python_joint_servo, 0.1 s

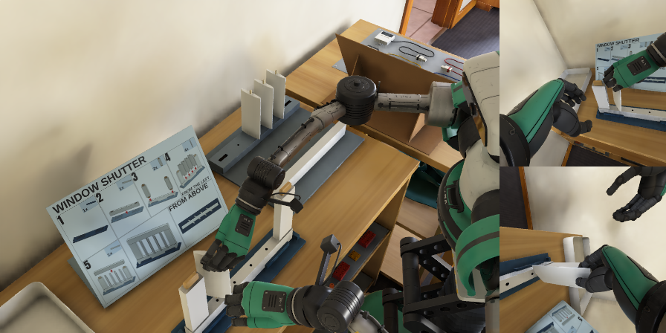R joints 96 6 -88 69 86 -39 -46, 603 182 225, 56 12 -82, -13 99 6, 7, tips 13 37 125, 22 59 127, 3 58 127, -13 70 122, -27 73 109. L joints 13 75 14 122 75 -64 40, 500 310 306, 21 -33 -92, -98 -7 -19, 44, tips 12 -17 124, 21 -76 126, 4 -77 125, -12 -77 121, -28 -79 109. Torso joints 235. Base. Camera 428 781 1174, 12 -68 -72, -99 -17 0
right.servo_j([1.668, 0.102, -1.529, 1.196, 1.507, -0.689, -0.800])
right.gripper.move(0.007)
right.move_thumb(0.013, 0.037, 0.125)
right.move_index(0.022, 0.059, 0.127)
right.move_middle(0.003, 0.058, 0.127)
right.move_ring(-0.013, 0.070, 0.122)
right.move_little(-0.027, 0.073, 0.109)
left.servo_j([0.226, 1.312, 0.250, 2.131, 1.307, -1.116, 0.695])
left.gripper.move(0.044)
left.move_thumb(0.012, -0.017, 0.124)
left.move_index(0.021, -0.076, 0.126)
left.move_middle(0.004, -0.077, 0.125)
left.move_ring(-0.012, -0.077, 0.121)
left.move_little(-0.028, -0.079, 0.109)
torso.move(0.235)
base.move(0.000, 0.000, 0.000)

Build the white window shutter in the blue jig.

right.servo_j([1.636, 0.112, -1.491, 1.189, 1.578, -0.709, -0.967])
right.gripper.move(0.000)
right.move_thumb(0.018, 0.060, 0.117)
right.move_index(0.020, 0.049, 0.125)
right.move_middle(0.004, 0.048, 0.123)
left.servo_j([0.227, 1.313, 0.248, 2.131, 1.307, -1.115, 0.696])
left.move_ring(-0.012, -0.076, 0.121)
left.move_little(-0.027, -0.079, 0.109)
